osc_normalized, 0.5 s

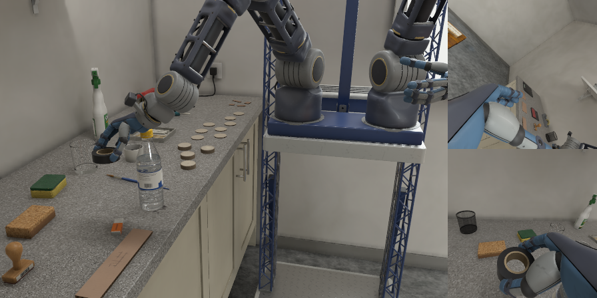R 675 -519 1103, 51 -36 -78, -58 -82 0, 56, tips 13 9 104, 20 78 107, 6 76 105, -8 35 48. L 605 106 1296, 11 -99 13, -94 -6 34, 81, tips 13 10 103, 18 -89 104, 3 -89 105, -11 -90 102. Camera 1488 -25 1455, -90 -24 -35, -26 97 -1

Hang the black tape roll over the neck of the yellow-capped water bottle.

[-0.539, 0.218, 0.373, 0.008, 0.023, 0.138, -0.01, 0.000, 0.000, 0.000, 0.000, 0.000, 0.000, 0.000, 0.000, 0.000, 0.000, 0.006, -0.005, 0.000, 0.000, 0.000, 0.000, 0.000, 0.000, -1.00, 0.000, 0.000, 0.000, 0.000, 0.000, 0.000, 0.000, 0.000, 0.000, 0.000, 0.000, 0.000]
